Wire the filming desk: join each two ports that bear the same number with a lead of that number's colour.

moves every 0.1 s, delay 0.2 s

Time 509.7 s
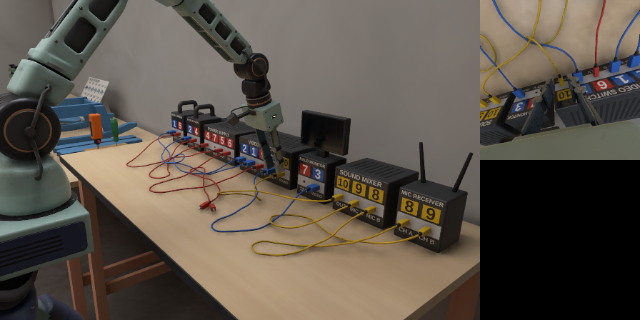C517 R520581505524595517444499583034e445465452

R479498488500541500500
R479499487499544500500e467502526
R477500487499545500500e469506527
R477500487499545500500
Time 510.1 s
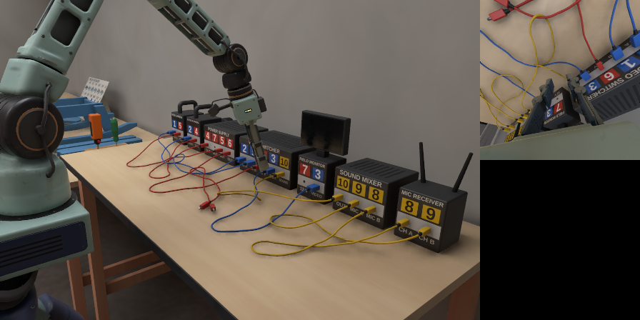C517 R511578499529596506485499599034e432460456

R477499487500545500500
R477500487500544500500
R477500487499545500500
R477500487499545500500
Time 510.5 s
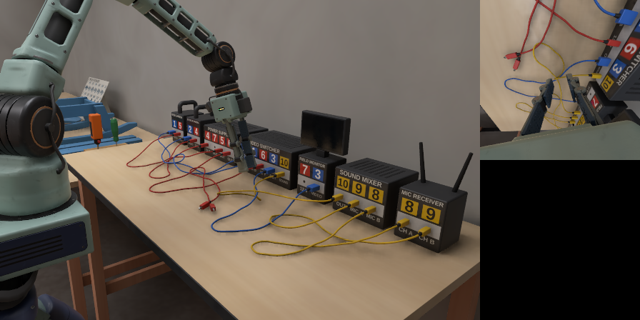C517 R500578493524596484557499582034e420463466

R477500487499544500500
R477500487500544500500
R477500488500545500500
R477499487500544501500
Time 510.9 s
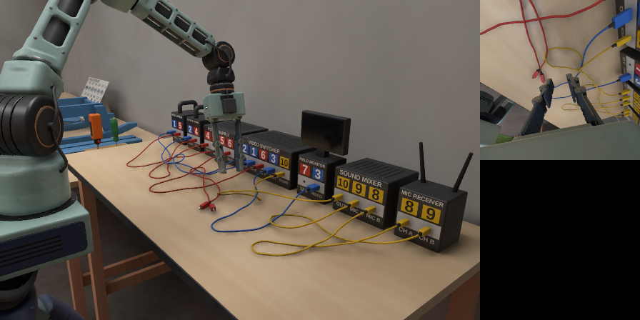C517 R490578487509595471596500528034e416467472

R478500488500542501500
R479501489499540501500
R484508492499530501500
R491516495500518500500
